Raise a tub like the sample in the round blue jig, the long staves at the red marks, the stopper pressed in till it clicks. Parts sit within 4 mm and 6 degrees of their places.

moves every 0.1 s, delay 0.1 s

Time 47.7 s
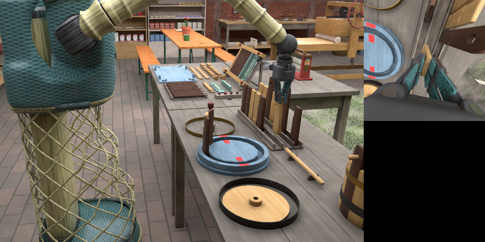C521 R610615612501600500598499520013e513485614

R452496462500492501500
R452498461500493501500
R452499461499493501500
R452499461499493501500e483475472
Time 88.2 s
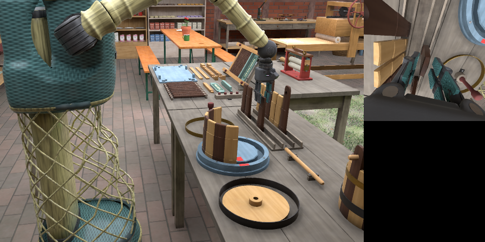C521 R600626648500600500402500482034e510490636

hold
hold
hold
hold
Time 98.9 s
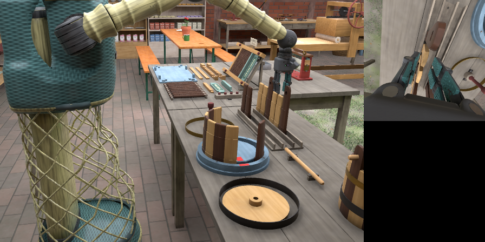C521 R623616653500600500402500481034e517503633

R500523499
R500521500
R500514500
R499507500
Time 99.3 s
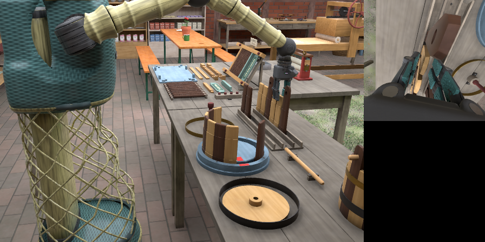C521 R622625652500600500402500481034e519508633

hold
R500501500
R500500500500500500466
hold
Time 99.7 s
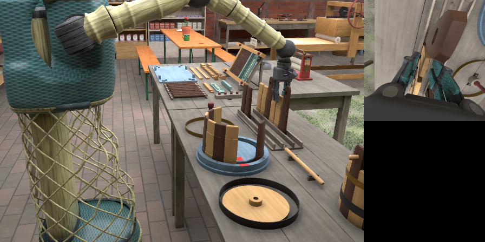C521 R622626652500600500402500481034e519510633

hold
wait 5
R500499501
hold
hold
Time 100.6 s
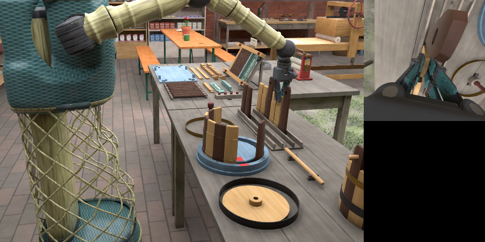C521 R622626652500600500402500481013e519510633

hold
R499498500
R499496500
R500492500
R500489500
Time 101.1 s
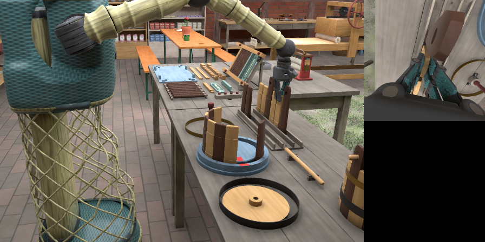C521 R622625652500600500402500481013e519509633

R500484500
R498482500500499500500
R488483499500492500500
R477489496500484500500
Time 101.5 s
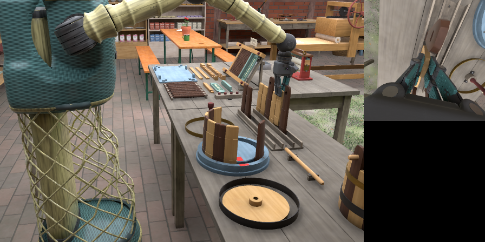C521 R622619652500600500402500479013e518505633

R470492490500479500500
R467495482500475500500
R466497471500473501500e492464469
R467497461500472501500e493466460
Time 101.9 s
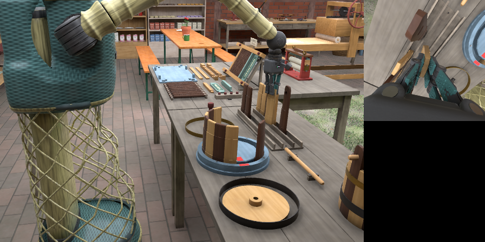C521 R608616647501600500415501448013e512490629

R470496451500473501500
R471496446500474501500
R472497444500474501500
R473498443500474501500
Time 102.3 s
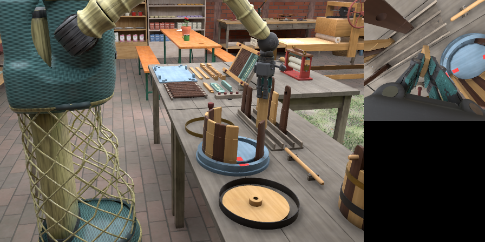C521 R595615625501600500443501418013e509476610

R473498442500475501500
R474497442500475501500
R475497442499475500500
R475497442499475500500
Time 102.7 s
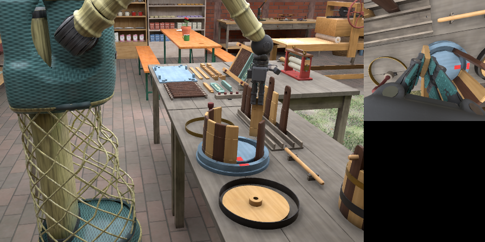C521 R583614600501600501479501402013e504468586

R475497442499476501500e483492441
R475498444500476500500e481495441
R477499446500477500500e480497446
R480498449499478500500
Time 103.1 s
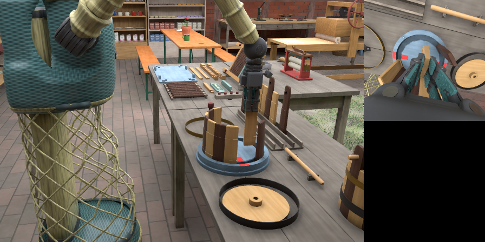C521 R571613575501600501516500401013e496464561

R488498455499479501500
R497499462499480501500
R505500471500483500500
R509502479500487500500
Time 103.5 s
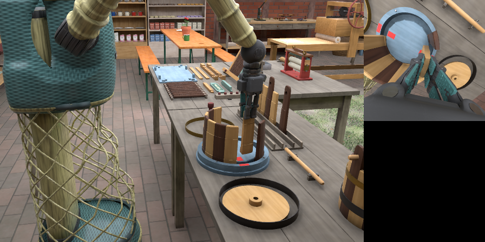C521 R567613556501600500546500411013e488466541

R507504488499492500500
R504506496
R502504500500499499500
R500502501
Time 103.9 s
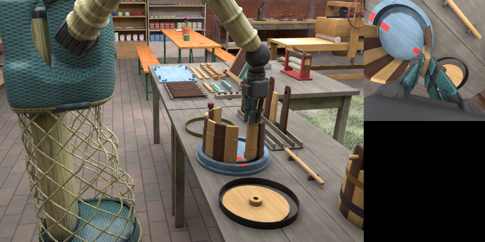C521 R570615551501600500555499416013e488470535

R499500500500500500500
hold
hold
hold
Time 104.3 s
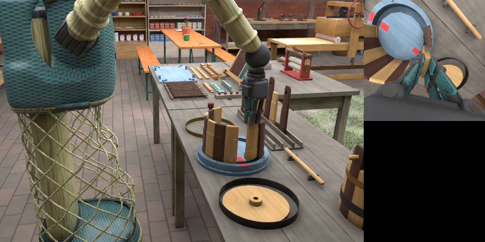C521 R570616551501600500555499416013e488470535

R500499501
hold
R500500501
hold
hold
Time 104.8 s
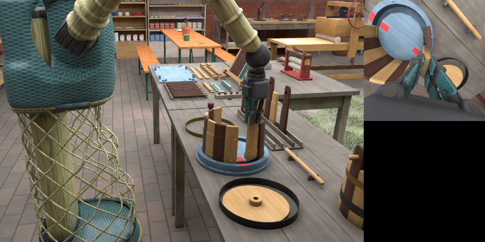C521 R570616551501600500555499416013e488470535

R500499501
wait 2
R503502503
R506505505
R506507504
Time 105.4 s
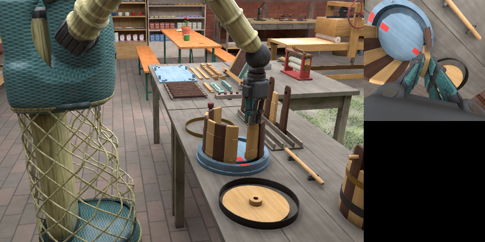C521 R570616552501600500555499416013e489471535

R504507502
R501508500
R500509500
R500510500
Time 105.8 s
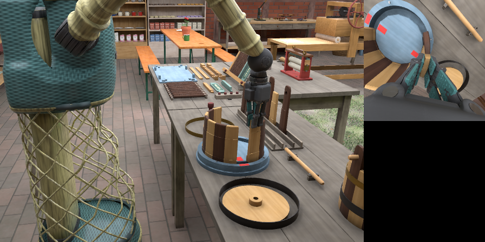C521 R572620553501600500555499416013e492473536

R501510501
R500508501
R500505501e502505497
Re500503496
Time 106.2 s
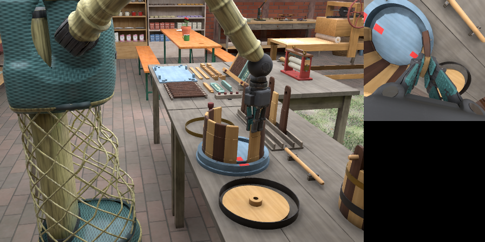C521 R573624553501600500555499416013e494476537

hold
hold
R499499500500500500517
hold
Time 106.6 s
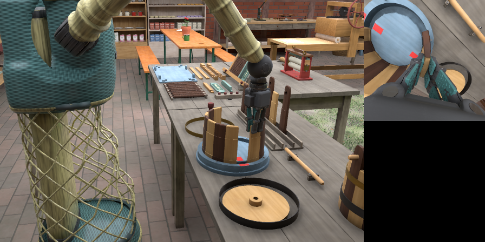C521 R573625553501600500555499416013e494477536

hold
hold
R500500501
hold
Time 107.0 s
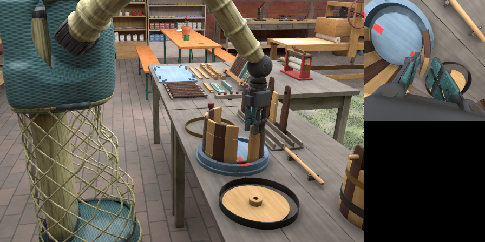C521 R573625553501600500555499416030e494477536

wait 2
R500498500
R500496500
R500493500
R499489501
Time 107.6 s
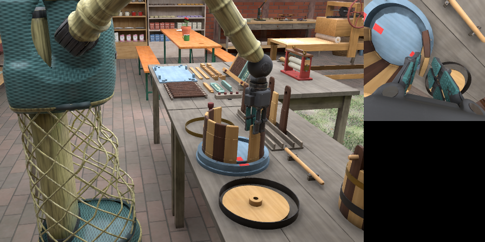C521 R573624553501600500555500416030e494476536

R500483502
R501480504500499500500
R505480516500495500500
R509483529500491500500
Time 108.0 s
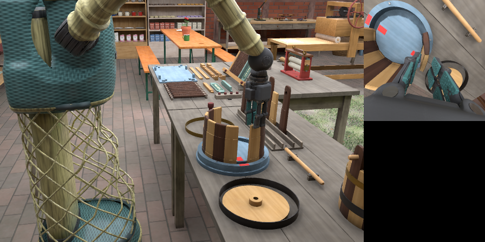C521 R573618553501600500555499417030e491473536

R513489541500489500500
R515493548500487500504
R518495553500484500500
R519495557500483500500e519509526
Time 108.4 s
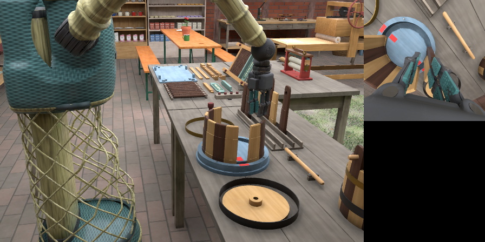C521 R578612569501600500568499427030e495472543

R519496560500483500500e520511528
R520497561500482500500e520512529
R520497561500482500500e520514530
R520497561500483500500
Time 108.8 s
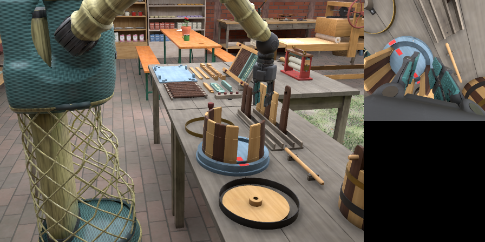C521 R588611595500600500585500447034e503476556

R520497560501483499500
R521498561501482499500
R521498560500482500500
R522499560500482500500
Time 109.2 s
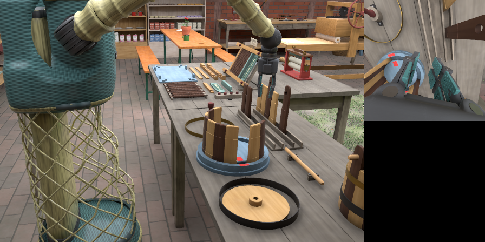C521 R597610621500600500596500472034e512483571

R524500559501482499500
R525502556501483499500e517531535
R526503549500485499500e516534534
R527505542500486499500e513534533
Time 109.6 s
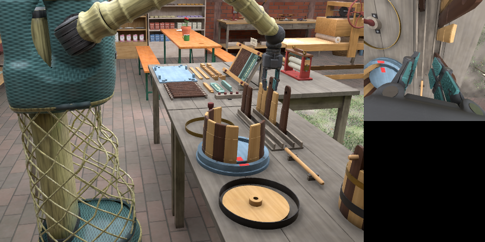C521 R608610647500600500600500499034e520495587

R524506533501488499500
R520507524501491499500
R513508514500495499500
R506508507
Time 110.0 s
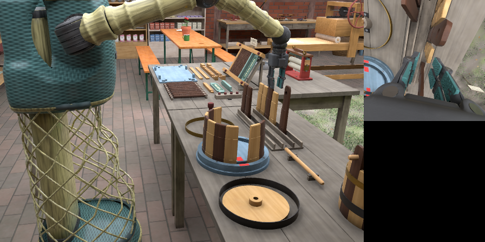C521 R618612662500600500599500517034e525509600

R503506502
R501502500
hold
R500499500500499500500
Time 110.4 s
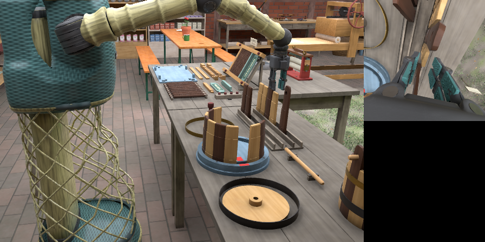C521 R620615664500600500598500518034e526512603

R500500500
hold
hold
hold
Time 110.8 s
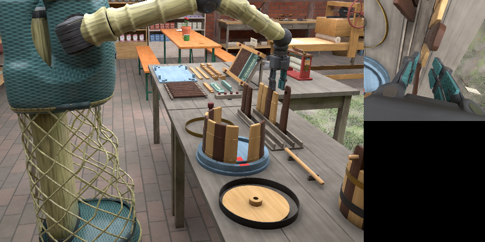C521 R620615664500600500598500519034e526513603

hold
hold
hold
R499499499
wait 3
R500510500500501500500
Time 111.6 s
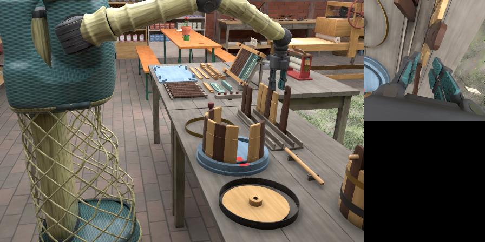C521 R620615664501600500598500519034e526512603

R500519500
R500523500
R500521500
R499515500
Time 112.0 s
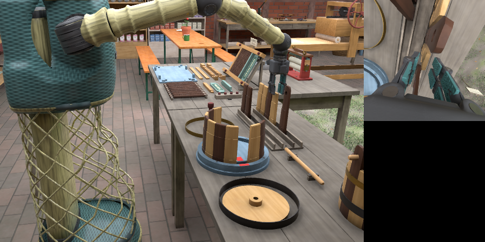C521 R620621664500600500598500518034e527516604

R499507500
R500503500
hold
hold
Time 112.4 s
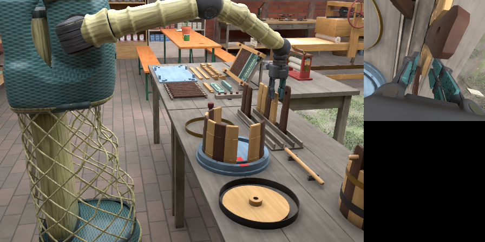C521 R620626663500600500598500518034e528519604

R499499500500500500466
hold
hold
hold
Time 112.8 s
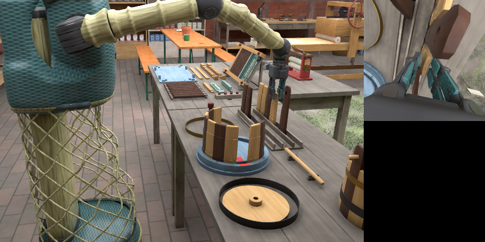C521 R620626663500600500598500518018e528518604

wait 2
R500499501
R500497501
R500493500
R499488500
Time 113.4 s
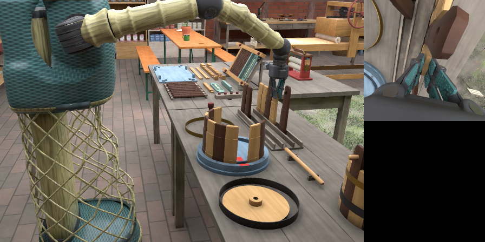C521 R620625664500600500598500518013e528518604

R499483500
R499480499500502500500
R494484492500511500500
R488490484500520500500
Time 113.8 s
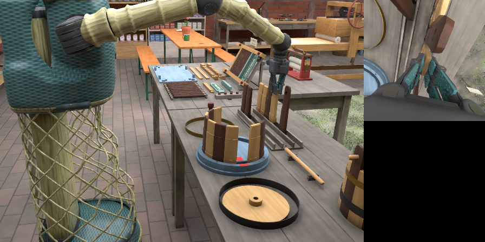C521 R620619663501600500599499517013e526514603

R485494478501526500500e494475482
R483497474501530500500e494476480
R482500471500534501500
R483499469499537501500
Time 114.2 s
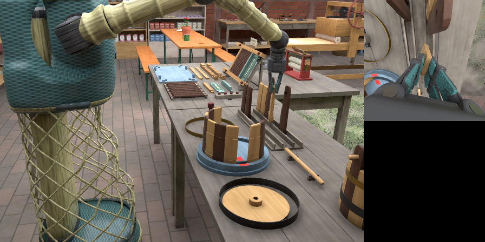C521 R614616655501600501598499480013e523503596

R484498467500538501500
R484498466500539500500
R485499465500539500500
R487499465499539501500
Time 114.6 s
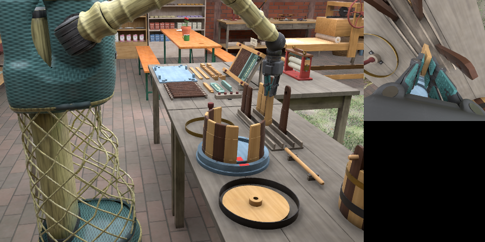C521 R606616640501600501571500430013e519491592

R488499466499539501500e490482495
R489498466500539500500
R489498465500539500500
R489497465500539501500
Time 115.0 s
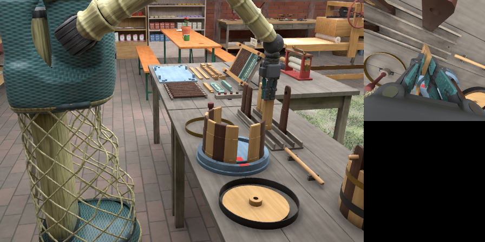C521 R601616625501600500519500402013e514482589

R489497467500539501500
R490497467499539500500
R490496466499539500500
R490496466500539500500
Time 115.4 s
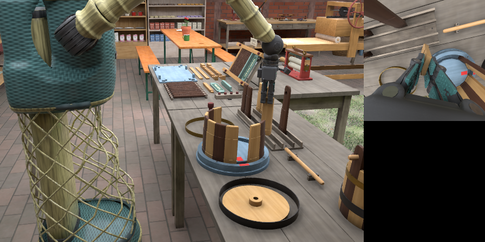C521 R596615610501600501460501408013e510476590

R490497465500539500500
R490497465499539501500
R491497466499538501500e495493503
R491497468500537500500
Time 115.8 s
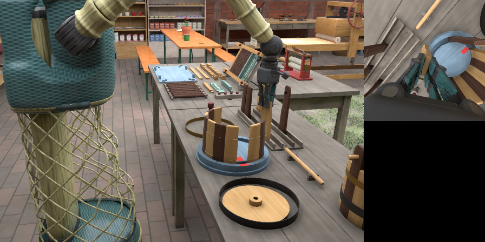C521 R591614594501600501415501447013e506471592

R491498469500535500500
R492498472499532500500
R494500478499527500500
R495502483500521500500
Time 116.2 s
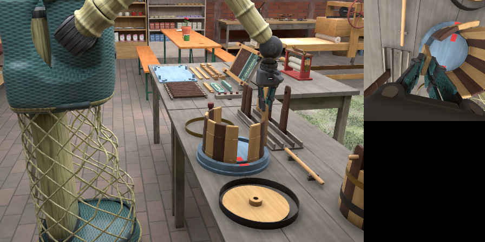C521 R587613581501600500400501498013e505469593

R497504488500513501500
R498506493499506500500
R499505498499502500500
R500502501500501500500
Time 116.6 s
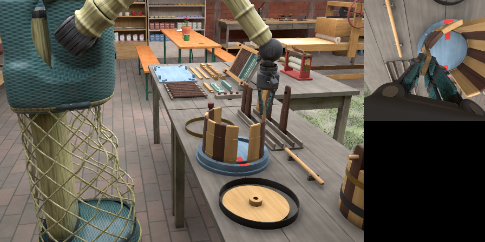C521 R586615575500600500402500520013e505470594

hold
hold
hold
R500502500
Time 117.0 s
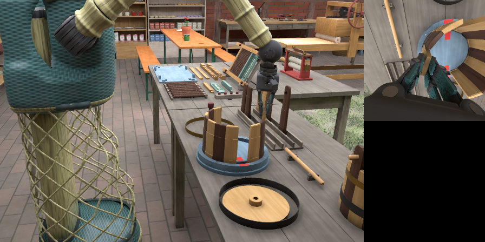C521 R586616575500600500402500521013e506470594

R500504498
R500506497
R500507498
R500509499
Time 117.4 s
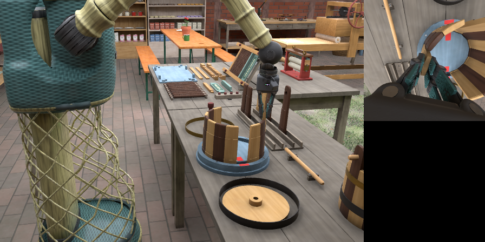C521 R586618574500600500402500520013e507471593

R500510500
R500511500
R500510499
R500508499
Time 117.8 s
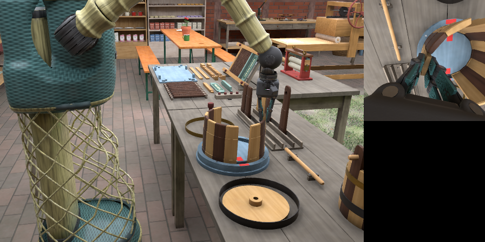C521 R586622574500600500402500520013e509474593

R500505500
hold
R499501500
hold
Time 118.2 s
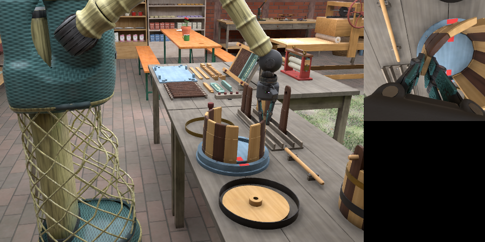C521 R586624574500600500402500520013e510476593

hold
hold
R500501500500500500517
hold
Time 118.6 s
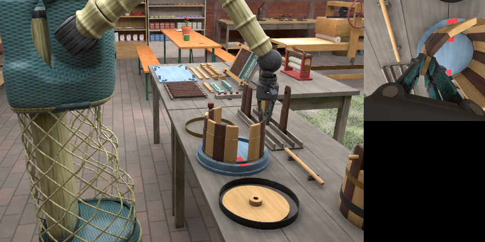C521 R586624574501600500402501520013e510476592

hold
hold
hold
hold
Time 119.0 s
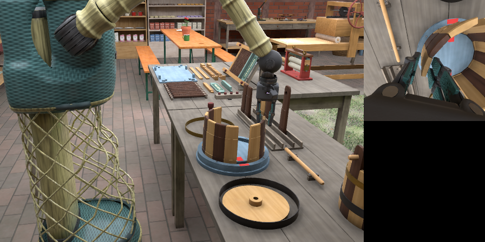C521 R586625573501600500402501520030e510476592

hold
hold
hold
hold
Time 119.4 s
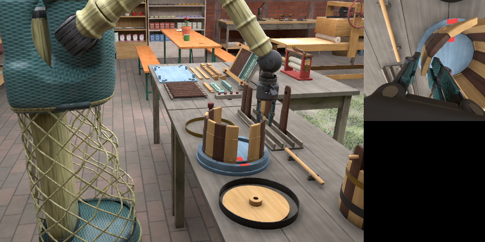C521 R586625573501600500402501520030e510476592

hold
hold
hold
hold
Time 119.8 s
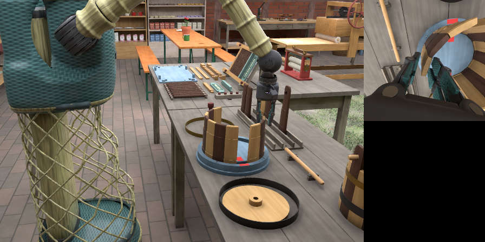C521 R586625573501600500402501520030e510476592

R500499501
R500497501
R500493500
R499490500
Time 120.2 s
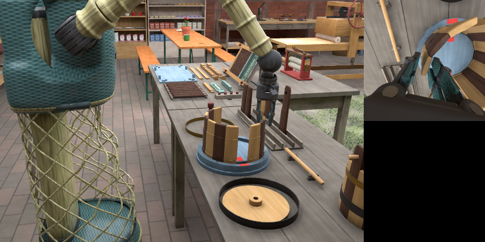C521 R586624574501600500402501520030e510476592

R499486500
R500483503
R501483515500499500500
R501487528500497500500
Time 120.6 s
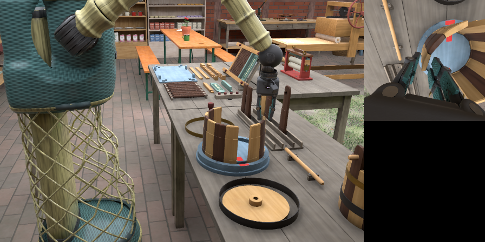C521 R586619574501600500402501520030e507472593

R501492539500496500500
R502495546500495500504
R502496553500495500500e496500529
R502496556500495500500e496501531
